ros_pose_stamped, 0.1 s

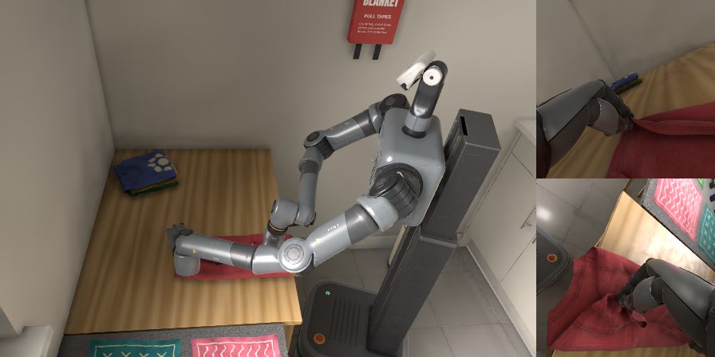R 391 166 37, 20 -48 -85, 2 87 -48, 0, tips 15 42 124, 24 47 123, 6 53 126, -13 47 121. L 699 198 34, 20 -48 -85, -63 60 -49, 0, tips 15 -39 124, 24 -52 125, 6 -54 125, -13 -48 121. Base. Camera 247 1081 1156, 15 -75 -65, -96 -26 8
right_pose: {position: {x: 0.3909, y: 0.1656, z: 0.0375}, orientation: {x: -0.013, y: 0.963, z: -0.250, w: 0.099}}
right_gripper: {position: 0.0000}
right_thumb: {thumb_x: 0.0151, thumb_y: 0.0418, thumb_z: 0.1236}
right_index: {index_x: 0.0235, index_y: 0.0474, index_z: 0.1234}
right_middle: {middle_x: 0.0056, middle_y: 0.0527, middle_z: 0.1257}
right_ring: {ring_x: -0.0126, ring_y: 0.0472, ring_z: 0.1214}
left_pose: {position: {x: 0.6993, y: 0.1977, z: 0.0341}, orientation: {x: -0.356, y: 0.894, z: -0.273, w: 0.005}}
left_gripper: {position: 0.0000}
left_thumb: {thumb_x: 0.0153, thumb_y: -0.0387, thumb_z: 0.1241}
left_index: {index_x: 0.0239, index_y: -0.0520, index_z: 0.1254}
left_middle: {middle_x: 0.0056, middle_y: -0.0536, middle_z: 0.1250}
left_ring: {ring_x: -0.0126, ring_y: -0.0478, ring_z: 0.1210}
base: {forward: 0.0000, left: 0.0000, turn_left: 0.000}

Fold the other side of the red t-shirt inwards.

right_pose: {position: {x: 0.3902, y: 0.1659, z: 0.0350}, orientation: {x: -0.013, y: 0.963, z: -0.250, w: 0.099}}
right_gripper: {position: 0.0004}
right_thumb: {thumb_x: 0.0214, thumb_y: 0.0754, thumb_z: 0.1061}
right_index: {index_x: 0.0218, index_y: 0.0320, index_z: 0.1156}
right_middle: {middle_x: 0.0056, middle_y: 0.0404, middle_z: 0.1194}
right_ring: {ring_x: -0.0122, ring_y: 0.0481, ring_z: 0.1213}
left_pose: {position: {x: 0.6993, y: 0.1984, z: 0.0332}, orientation: {x: -0.356, y: 0.893, z: -0.275, w: 0.007}}
left_thumb: {thumb_x: 0.0221, thumb_y: -0.0745, thumb_z: 0.1064}
left_index: {index_x: 0.0219, index_y: -0.0295, index_z: 0.1144}
left_middle: {middle_x: 0.0056, middle_y: -0.0428, middle_z: 0.1198}
left_ring: {ring_x: -0.0131, ring_y: -0.0480, ring_z: 0.1210}
